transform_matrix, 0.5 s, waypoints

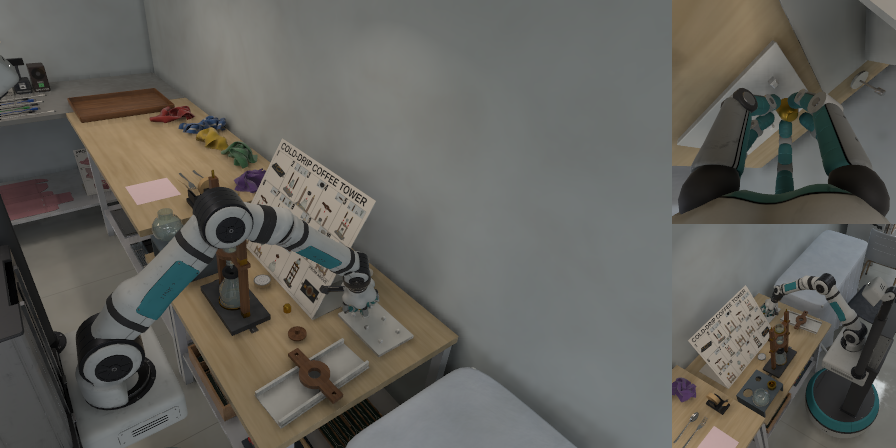R 736 2 69, 37 26 -89, 93 -6 37, 30, tips 0 -20 147, 20 -6 149, 17 23 147, -10 17 148, -20 -6 147. Base. Camera 35 -762 1012, 51 67 -54, 82 -57 6
matrix: -0.047 0.928 0.371 0.736 0.964 -0.055 0.261 0.002 0.263 0.370 -0.891 0.069; gripper: 0.030; thumb: 0.000 -0.020 0.147; index: 0.020 -0.006 0.149; middle: 0.017 0.023 0.147; ring: -0.010 0.017 0.148; little: -0.020 -0.006 0.147
base: 0.000 0.000 0.000

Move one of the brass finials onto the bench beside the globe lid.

matrix: -0.046 0.931 0.362 0.642 0.963 -0.055 0.262 0.008 0.264 0.361 -0.894 0.053; gripper: 0.014; index: 0.013 0.000 0.145; ring: -0.003 0.010 0.144; little: -0.020 -0.007 0.147
